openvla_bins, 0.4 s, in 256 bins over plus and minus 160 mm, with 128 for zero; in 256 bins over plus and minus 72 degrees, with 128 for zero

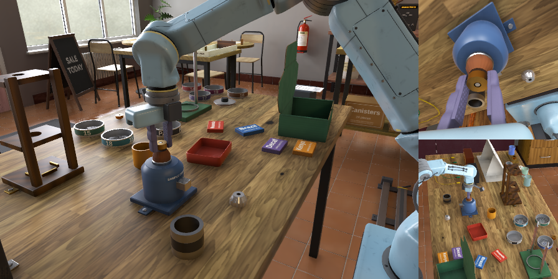R -93 5 680, 1 92 38, 74 -27 62, 25. Camera 401, -1 -92 -39

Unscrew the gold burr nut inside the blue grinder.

128 128 128 128 128 128 131
